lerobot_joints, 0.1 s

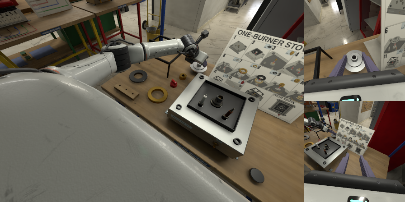R joints 120 101 -96 127 -79 56 0, 457 -334 1113, 73 40 -56, 48 -88 -1, 42. L joints 70 25 -73 55 -128 41 26, 784 198 873, 73 -14 -67, -19 -98 1, 61. Torso joints 341. Base. Camera 127 46 1300, 46 37 -81, 63 -78 0
{"right_j1.pos": 119.6, "right_j2.pos": 101.3, "right_j3.pos": -95.8, "right_j4.pos": 127.0, "right_j5.pos": -79.2, "right_j6.pos": 55.9, "right_j7.pos": -0.3, "right_grip.pos": 33, "left_j1.pos": 70.1, "left_j2.pos": 25.5, "left_j3.pos": -72.9, "left_j4.pos": 55.4, "left_j5.pos": -128.2, "left_j6.pos": 41.4, "left_j7.pos": 26.3, "left_grip.pos": 47, "t1.pos": 340.7, "forward.pos": 0.0, "left.pos": 0.0, "turn_left.pos": 0.0}

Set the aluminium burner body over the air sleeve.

{"right_j1.pos": 119.6, "right_j2.pos": 101.3, "right_j3.pos": -95.8, "right_j4.pos": 127.0, "right_j5.pos": -79.2, "right_j6.pos": 55.9, "right_j7.pos": -0.4, "right_grip.pos": 33, "left_j1.pos": 69.7, "left_j2.pos": 23.9, "left_j3.pos": -73.0, "left_j4.pos": 52.4, "left_j5.pos": -127.8, "left_j6.pos": 39.8, "left_j7.pos": 25.1, "left_grip.pos": 47, "t1.pos": 340.7, "forward.pos": 0.1, "left.pos": 0.0, "turn_left.pos": 0.0}
